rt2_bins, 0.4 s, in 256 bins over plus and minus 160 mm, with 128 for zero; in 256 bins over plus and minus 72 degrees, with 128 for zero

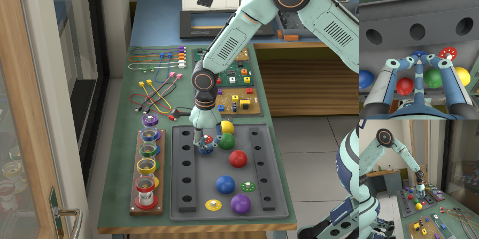R 458 -83 33, 0 0 -100, -59 -81 0, 8, tips 0 -11 146, 10 6 146, -11 7 146. Base. Camera 504 1289 1061, 2 -83 -56, -100 0 -3

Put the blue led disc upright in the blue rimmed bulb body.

0 178 127 172 128 128 127 255 128 128 128 128 128 128 128 128 128 128 128 128
